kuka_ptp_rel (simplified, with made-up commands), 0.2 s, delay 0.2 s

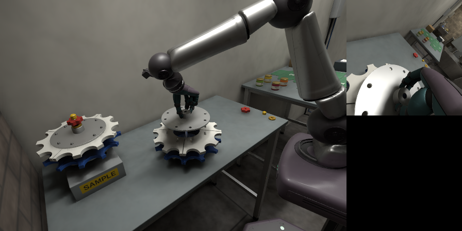R joints -10 28 26 85 -41 94 131, 499 112 1039, -1 0 -100, -1 -100 0, 32, tips 15 24 124, 24 70 125, 6 72 125, -10 42 56, -22 42 51. Torso joints 645. Base. Camera 128 619 1374, 57 -67 -48, -79 -61 -8

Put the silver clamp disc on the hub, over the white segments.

PTP_REL {A1 -0.04, A2 0.34, A3 -0.14, A4 0.39, A5 -0.09, A6 -0.61, A7 0.38}
GRIP(16.6)
